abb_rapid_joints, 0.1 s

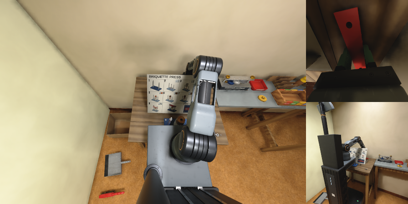R joints 12 64 76 0 41 65, 591 -116 834, 0 0 -100, 97 23 0, 34. Torso joints 584. Base. Head 0 62. Camera 5 166 1593, 47 0 -88, 0 -100 0
MoveAbsJ [12.3,63.9,75.5,-0.2,40.5,64.7], vmax, fine, tool0;
g_MoveTo 33.5;
Set_torso [584.0];
Set_base [0.0,0.0,0.0];
Set_head [0.0,61.9];

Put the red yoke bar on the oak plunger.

MoveAbsJ [12.3,62.7,76.2,-0.2,41.0,64.7], vmax, fine, tool0;
g_MoveTo 25.4;
Set_head [-0.1,61.8];
